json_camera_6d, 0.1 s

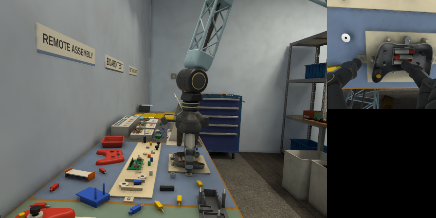R 88 177 769, -2 99 16, 5 -16 99, 88, tips 0 -56 176, 30 125 157, 0 55 180, -30 122 159. Camera 1103, 3 -99 -11
{"arm": {"position": [0.088, 0.177, 0.769], "rotation": [-0.998, -0.033, 0.046, 0.051, -0.162, 0.986], "gripper": 0.088, "thumb": [0.000, -0.056, 0.176], "index": [0.030, 0.125, 0.157], "middle": [0.000, 0.055, 0.180], "ring": [-0.030, 0.122, 0.159]}}

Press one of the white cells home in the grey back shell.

{"arm": {"position": [0.089, 0.174, 0.768], "rotation": [-0.999, -0.029, 0.038, 0.040, -0.111, 0.993], "gripper": 0.089, "thumb": [0.000, -0.056, 0.176], "index": [0.030, 0.125, 0.157], "middle": [0.000, 0.056, 0.182], "ring": [-0.030, 0.125, 0.157]}}
